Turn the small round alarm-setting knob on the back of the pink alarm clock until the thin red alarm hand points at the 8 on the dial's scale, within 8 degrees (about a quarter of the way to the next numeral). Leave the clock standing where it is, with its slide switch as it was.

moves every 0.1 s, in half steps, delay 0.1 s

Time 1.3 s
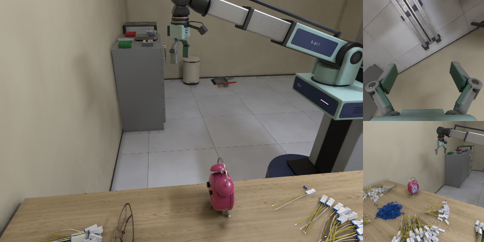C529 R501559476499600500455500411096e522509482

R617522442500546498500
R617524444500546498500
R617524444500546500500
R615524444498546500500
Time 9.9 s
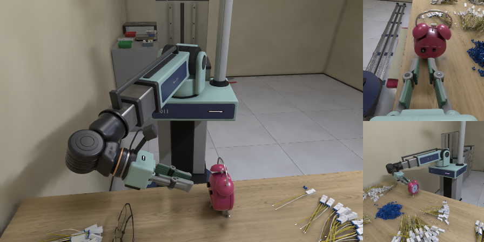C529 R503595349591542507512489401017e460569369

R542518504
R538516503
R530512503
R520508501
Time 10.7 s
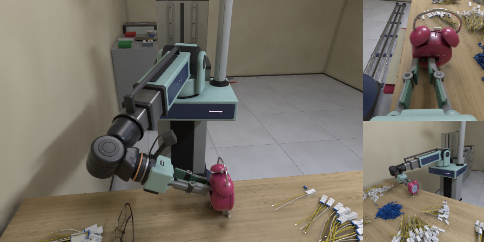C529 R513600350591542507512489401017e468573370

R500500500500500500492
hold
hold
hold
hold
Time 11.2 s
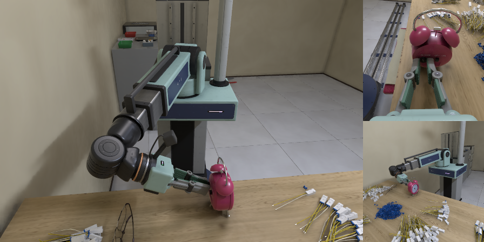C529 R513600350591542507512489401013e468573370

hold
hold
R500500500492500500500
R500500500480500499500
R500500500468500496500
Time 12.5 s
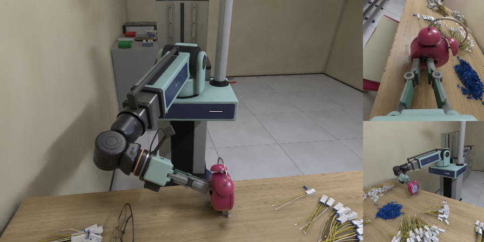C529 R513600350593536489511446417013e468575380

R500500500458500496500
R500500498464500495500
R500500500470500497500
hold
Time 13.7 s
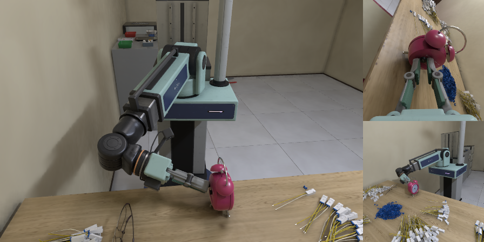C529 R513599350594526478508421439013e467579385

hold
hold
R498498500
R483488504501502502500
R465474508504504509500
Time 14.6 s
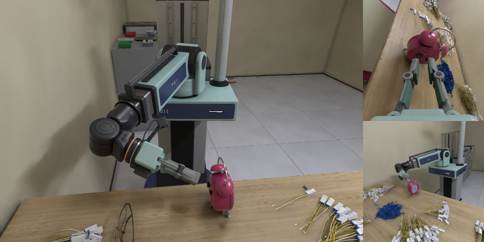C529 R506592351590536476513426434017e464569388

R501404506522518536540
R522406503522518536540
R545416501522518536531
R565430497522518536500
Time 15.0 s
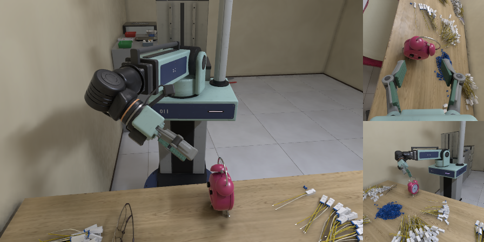C529 R504577353577558474520439424075e469547391

R580448495522516536500
R588464493522516536500
R595482492522516536500
R599496491522518536500
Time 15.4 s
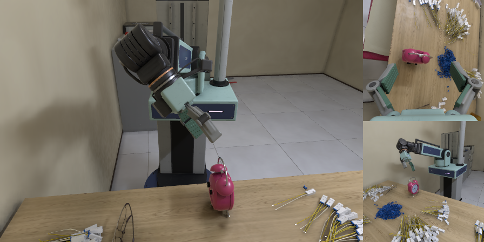C529 R517567352559577476525454414096e486530390

R599514491522518536500
R595528492522516536500
R588542493522516536500
R582554493522516536500
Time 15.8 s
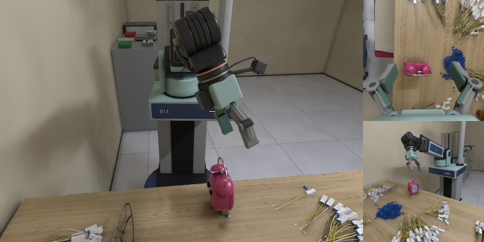C529 R533568351538591482523472407096e509525385

R573566495522516536500
R563574497522516536500
R546574497519514533500
R531566499516512529500
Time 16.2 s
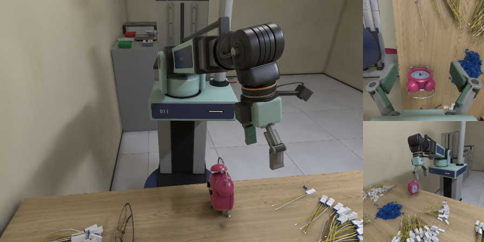C529 R546578350516598492519489402096e530529378

R518552500512510519500
R510538500509506515500
R504522501506504508500
R502510500
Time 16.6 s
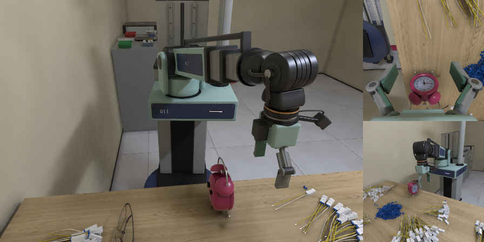C529 R550588350502600499513499401096e540536374

hold
hold
hold
hold
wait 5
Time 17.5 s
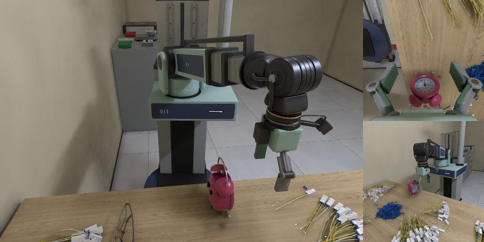C529 R551590350500600500512500401096e542537373

hold
hold
hold
hold
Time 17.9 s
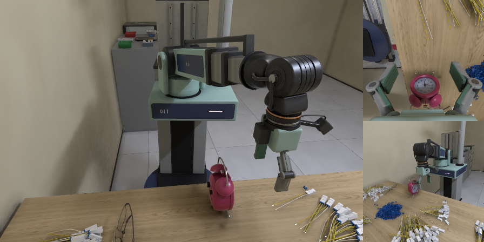C529 R551590350500600500512500401096e541537373

hold
hold
hold
hold
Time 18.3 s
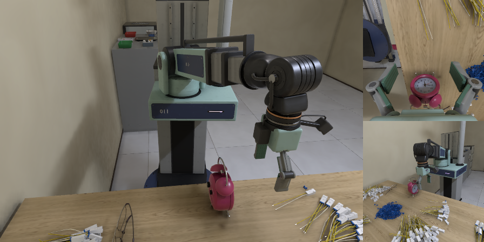C529 R551590350500600500512500401096e541537373

done
